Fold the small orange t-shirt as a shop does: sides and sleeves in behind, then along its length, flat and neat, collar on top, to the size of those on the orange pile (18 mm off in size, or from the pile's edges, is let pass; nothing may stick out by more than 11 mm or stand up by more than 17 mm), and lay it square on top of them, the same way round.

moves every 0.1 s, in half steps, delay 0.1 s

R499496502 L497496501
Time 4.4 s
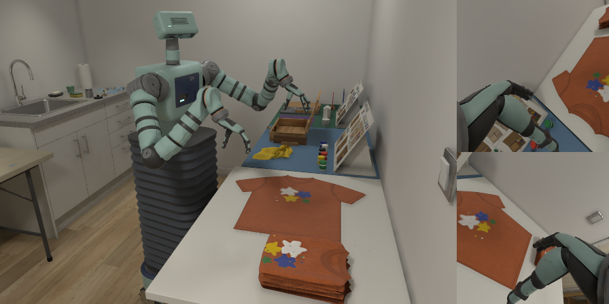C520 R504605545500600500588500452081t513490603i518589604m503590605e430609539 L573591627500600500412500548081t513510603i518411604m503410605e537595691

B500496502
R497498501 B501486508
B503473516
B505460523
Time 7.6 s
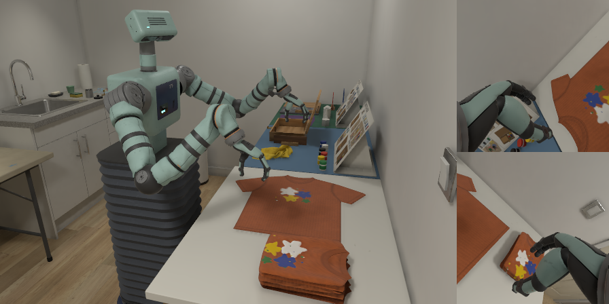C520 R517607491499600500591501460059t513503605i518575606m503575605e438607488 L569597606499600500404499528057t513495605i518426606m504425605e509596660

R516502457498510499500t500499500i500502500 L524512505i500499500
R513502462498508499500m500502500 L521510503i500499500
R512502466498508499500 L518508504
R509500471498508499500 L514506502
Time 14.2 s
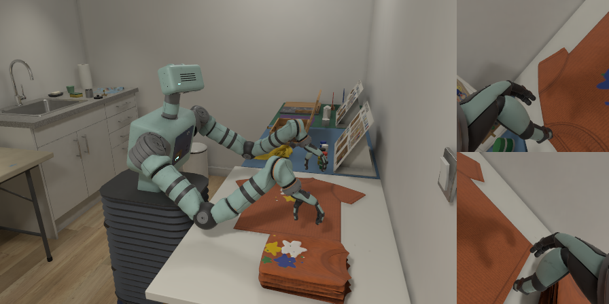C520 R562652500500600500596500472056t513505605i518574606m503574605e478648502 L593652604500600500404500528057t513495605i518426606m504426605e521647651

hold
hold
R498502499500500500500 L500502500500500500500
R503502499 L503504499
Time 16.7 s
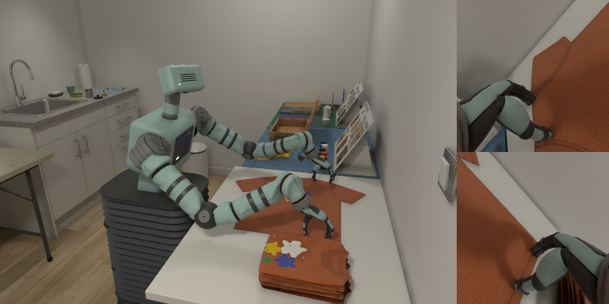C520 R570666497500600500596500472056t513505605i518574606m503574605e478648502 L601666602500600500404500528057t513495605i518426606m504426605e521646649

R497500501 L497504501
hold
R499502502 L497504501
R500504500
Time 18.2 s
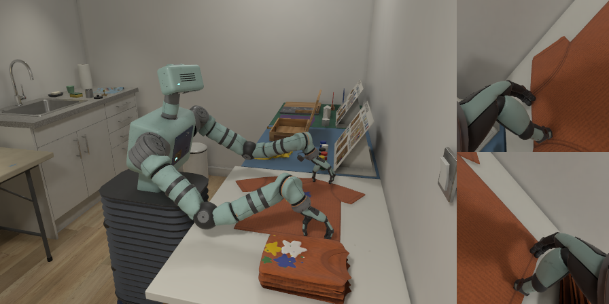C520 R570667497500600500596500472052t513506604i518570605m503571605e478648502 L601667602500600500404500529054t513495605i518428605m504429605e521646649

Rt500506500i500495500m500495500 Lt500495500i500505500m500505500
Ri500495501 Lt500495500i500505500m500505500
R500502500t500505501i500496501m500496501 Lt500495500i500505500m500505500
Rt500505500i500496500m500496500 L500504500t500495500i500505500m500505500
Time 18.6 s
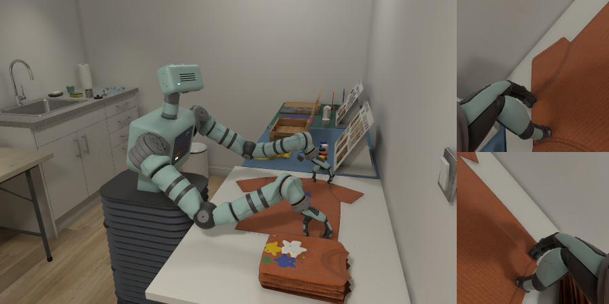C520 R570667497500600500596500472042t513511604i518565605m503566605e478648502 L601667602500600500404500529046t513492604i518432605m504434605e521646649

R497504501i500494499m500496500 Lt500495500i500505500m500505500
Rt500505500i500494500m500495500 Lt500495500i500505500m500505500
Lt500495500i500505500m500505500
Rt500505500i500496500m500496500 Lt500495500i500505500m500505500
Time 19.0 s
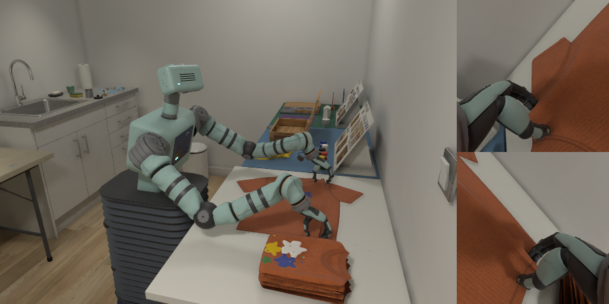C520 R570667498500600500596500472034t513514604i518560605m504562605e478648502 L601667602500600500404500529039t512490604i518437605m504440605e521646649

Rt500505500i500494500m500496500 Lt500495500i500505500m500505500
Rt500505500i500494500m500496501 Lt500494500i500505500m500505500
Rt500505500i500494500m500496501 Li500505500m500505500
Rt500506500i500493500m500495500 Lt500494500i500505500m500505500
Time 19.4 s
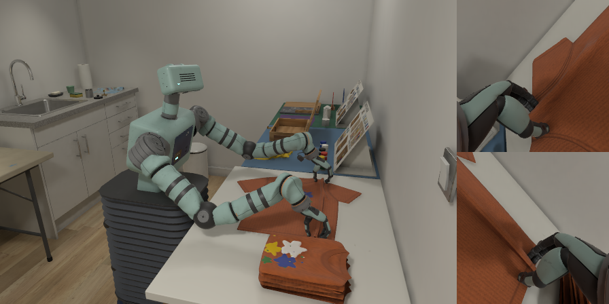C520 R570667498500600500596500472025t513518605i518555606m504557605e478648502 L601667602500600500404500529030t512487605i518442605m504446605e521646649

R498504499t500506500i500493500m500495500 L499502502t500494500i500505500m500505500
Rt500506500i500493500m500495500 Lt500494500i500505500m500505500
Rt500506500i500492499m500495500 L498504499t500493500i500505500m500506500
R498502499t500506500i500492499m500495500 Lt500493500i500505500m500506500
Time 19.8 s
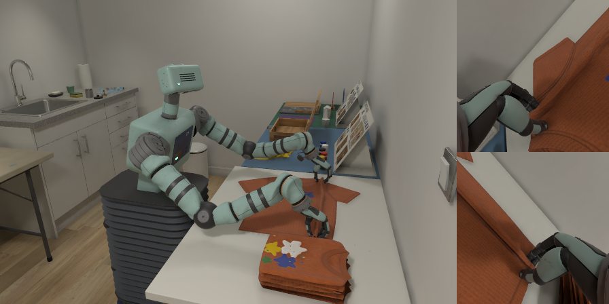C520 R570667497500600500596500472014t513523605i518548606m504551605e478648502 L601667602500600500404500529020t512483605i518448605m504452606e521646649

Rt500507499i500492498m500495500 Lt501493500i500505500m500506500
R498504499t500508499m500495500 L499504502t501492500i500505500m500506500
Rt500504499m500494500 Lt501492499i500506500m500505499
Rm500494499 Lt501492499i500506499
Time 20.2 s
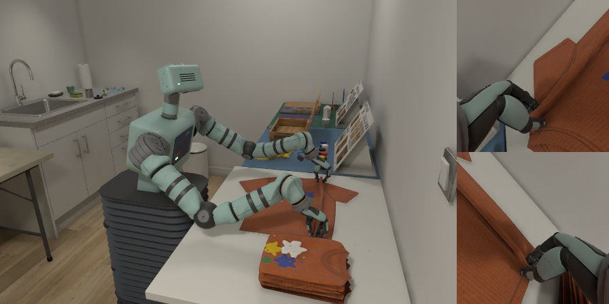C520 R570667497500600500596500472006t513526605i518542606m504546606e478648502 L601667602500600500404500529008t512477605i518454606m504459606e521646649

Ri499498499m500494499 Lt500492499i500506498
Rt501514496i499492497m500497498 Lt500494499i500503499
Rt502525491i498486493m500494496 Lt502483494i499509496m500506497
Rt504535484i497480489m501491494 Lt503473488i498516492m501510494
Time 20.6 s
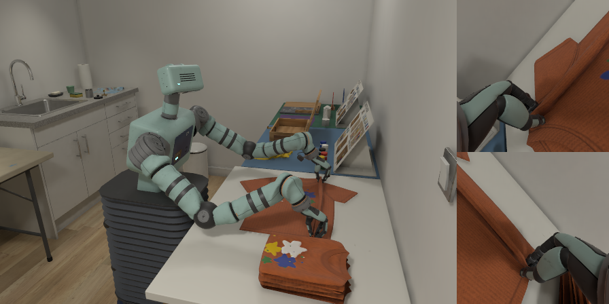C520 R570667497500600500596500472002t513526605i518540605m503541605e478648502 L601667602500600500404500529001t512474605i518458605m504460606e521646649

Lt504469485i497519490m502511493
hold
R498504499
Li497519490
Lt504469485
L500506500i497520489m502510494
hold
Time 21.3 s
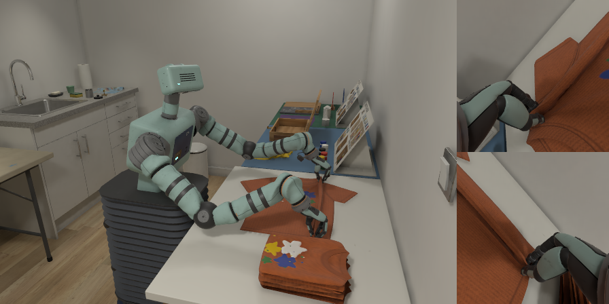C520 R570667497500600500596500472001t513528605i518541605m502541605e478648502 L601667602500600500404500529000t513472605i518459605m503462605e521646649

R500506500 L499504502
hold
R498504499 Lm501511494
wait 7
L498506499
hold
L499504502
hold
R500506500
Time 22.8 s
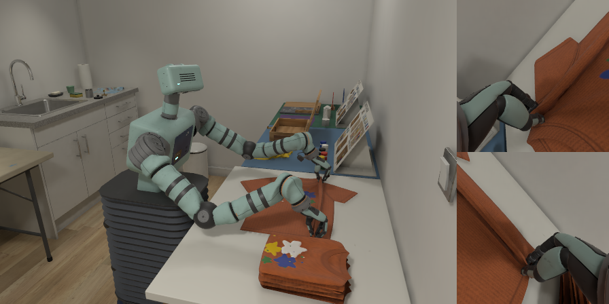C520 R570667498500600500596500472001t513528605i518541605m502541605e478648502 L601667602500600500404500529000t513472605i518459605m504462606e521646649

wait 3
R498498499 L498498499
R498490499498500499500 L497490501
R496480500499500497500 L497480501499500497500
R493472501 L496472503
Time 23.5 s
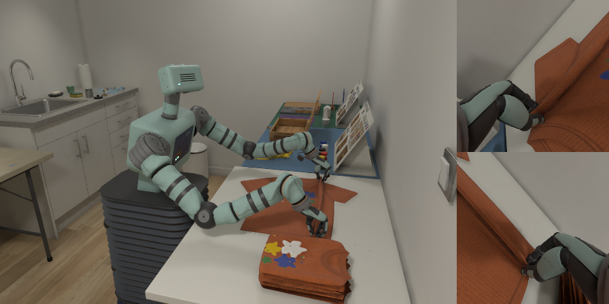C520 R570666497500600500596500472000t513528605i518541605m502541605e478648502 L601666602500600500404500529000t513472605i518459605m504462606e521646649

R493468501499500497500 L494468504499500497500
R495466502 L495466502
R496466503499502497500 L496464500499500497500
R497466501 L497464501
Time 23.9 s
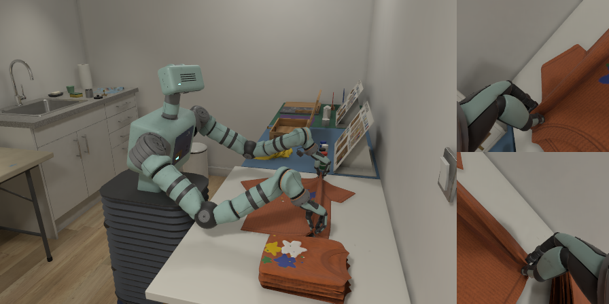C520 R569660497502600499596498472000t513528605i518541605m502541605e479647502 L601660602502600499404502529000t513472605i518459605m504462606e522645649

R496466500499500497500 L496466503
R496466500 L495468502499500497500
R495470502499500497500 L495470502
R495474502i497479488 L496472503
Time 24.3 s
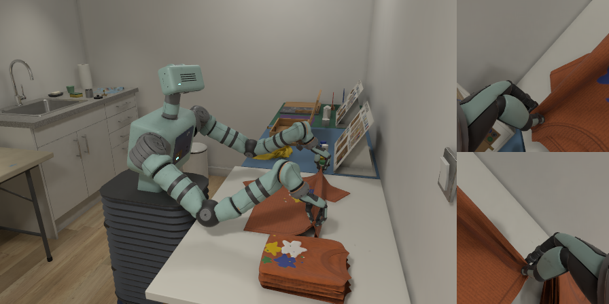C520 R569653497504600499596496471000t513528605i518541605m502541605e480645502 L601653602504600499404504529000t513472605i518459605m504462606e523643649

R496476500 L497476501501500498500
R497480501498500499500 L496480500
R497488501
R497494501 L497494501
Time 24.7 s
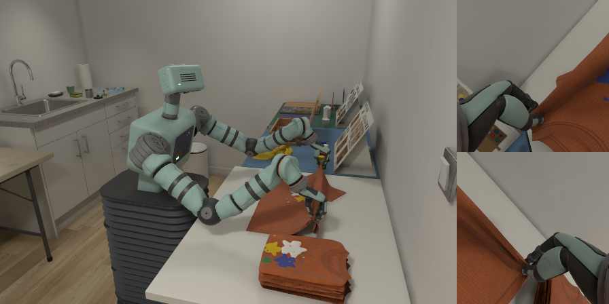C520 R569648498505600498596495471000t513528605i518541605m502541605e481644502 L600648602505600499404505529000t513472605i518459605m504462606e524641648

hold
hold
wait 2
R497496501
R497488501501500498500 L497488501
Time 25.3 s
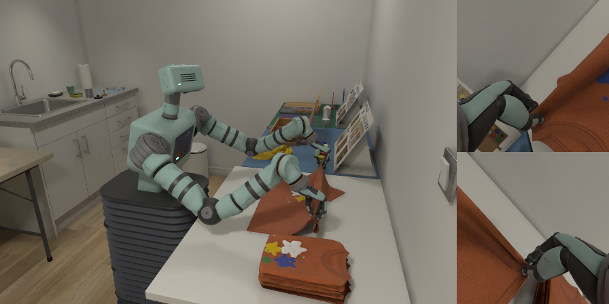C520 R569648498505600498596495471000t513528605i518541605m502541605e481644502 L600648602505600499404505529000t513472605i518459605m504462606e524641648

R496472500e497474505 L497472501499500497500e495474496
R496458500e493452510 L496458500e489454495
R495448502e492440512 L493448501e487440494
R493446501e497440512 L494446504e491440491
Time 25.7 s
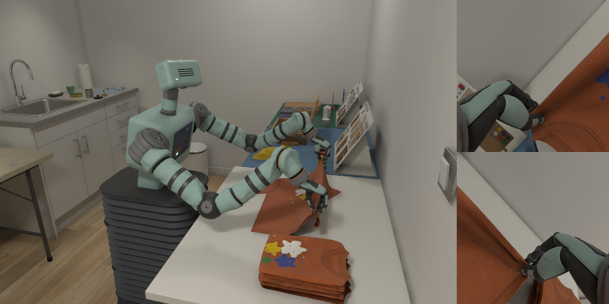C520 R569641498506600498596494471000t513528605i518541605m502541605e481638503 L600641602506600498404506529000t513472605i518459605m504462606e523636648

R497448501e497440512 L497448501e492440489
R499458502e495444511 L498458499e491444491
R500464500498500499500e492448507 L500464500e489446495
R498462499e492448507 L497462501e489446495
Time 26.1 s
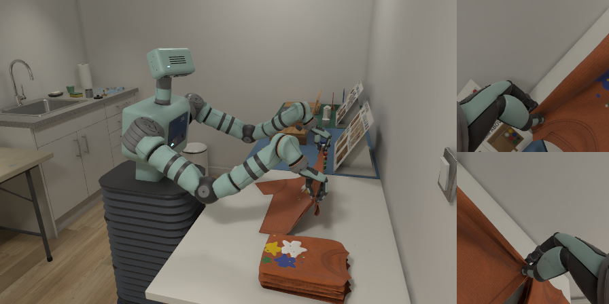C520 R568631498506600498596494471000t513528605i518541605m502541605e480626505 L600631602506600498404506529000t513472605i518459605m504462606e521623646

R496458500e494446508 L496460500e490446493
R497458501e496444509 L497458501e490446493
R497460501e496444509 L497460501e492446494
R497460501e496444509 L497460501e492444494
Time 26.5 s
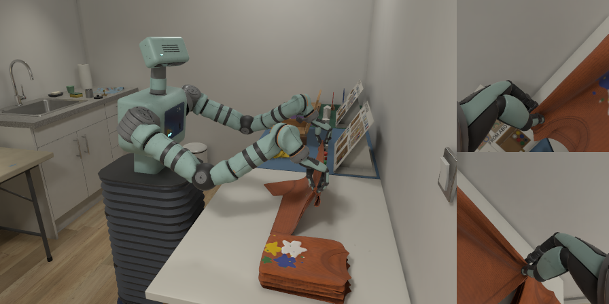C520 R569622497506600497596494471000t513528605i518541605m502541605e478614507 L600622602506600498404506529000t513472605i518459605m504462606e518612645

R497460501e496444509 L497460501e493444492
R497460501e498444510 L497460501e491444491
R497462501502500501500e498444510 L497462501e492444489
R497466501e498446510 L497466501e492446489
